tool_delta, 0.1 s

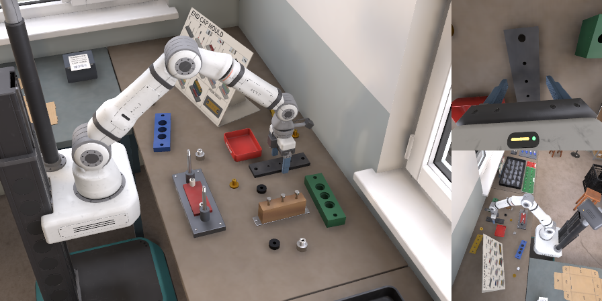R 177 1250 1416, -1 100 1, 30 1 -95, 82. Base. Camera 2015, 0 65 76, 100 0 0

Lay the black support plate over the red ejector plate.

R500500509500500500500
